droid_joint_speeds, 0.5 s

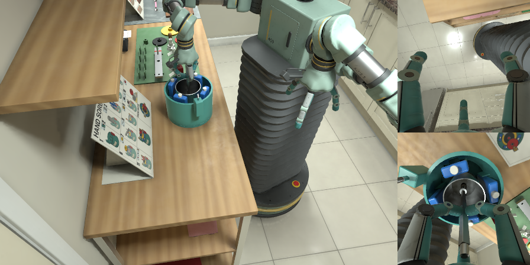R joints 96 29 -87 108 -123 117 -43, 459 -105 1063, 0 -1 -100, -13 -99 1, 7, tips 0 -11 132, 10 6 132, -11 6 132. L joints 101 74 -58 133 -127 161 -92, 276 347 1188, 0 0 -100, 1 -100 0, 142, tips 0 82 147, 71 -41 147, -71 -41 147. Torso joints 419. Base. Camera 838 748 1780, -29 -59 -75, -88 47 -3

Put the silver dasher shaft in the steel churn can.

[-0.04, 0.00, -0.02, 0.01, -0.02, -0.04, 0.02, 0.92, 0.000, 0.000, 0.000, 0.000, 0.000, 0.000, 0.000, 0.000, 0.000, 0.00, 0.00, 0.00, 0.00, 0.00, 0.00, 0.00, 0.00, 0.000, 0.000, 0.000, 0.000, 0.000, 0.000, 0.000, 0.000, 0.000, 0.000, 0.000, 0.000, 0.000]
